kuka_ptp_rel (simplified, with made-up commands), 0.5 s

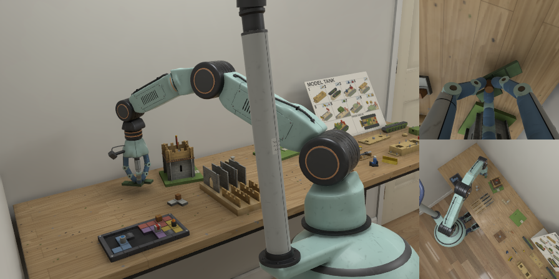R joints -29 48 58 -6 64 43, 553 313 58, 1 0 -100, 98 -21 1, 11, tips 0 -14 146, 12 6 148, -12 6 148. Torso joints 209. Base. Camera -702 658 607, 85 -43 -31, -46 -88 -5

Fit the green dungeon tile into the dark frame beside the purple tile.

PTP_REL {A1 -0.33, A2 -2.65, A3 -2.36, A4 0.15, A5 5.02, A6 -0.20}
GRIP(0.0)
